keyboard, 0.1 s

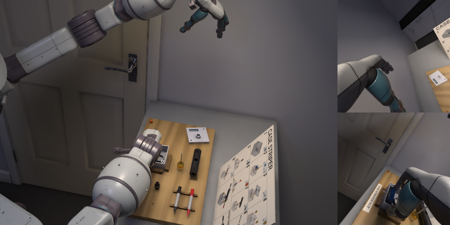R -2 1075 1077, 5 96 26, 20 -26 94, 35, tips 22 22 153, 21 99 154, 9 55 79. L 166 680 1332, -21 93 30, -97 -16 -21, 119, tips 21 14 152, 30 -130 154, 6 -130 154. Base. Camera 1157, 4 63 78, 100 -6 0

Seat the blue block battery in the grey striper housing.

R> x15
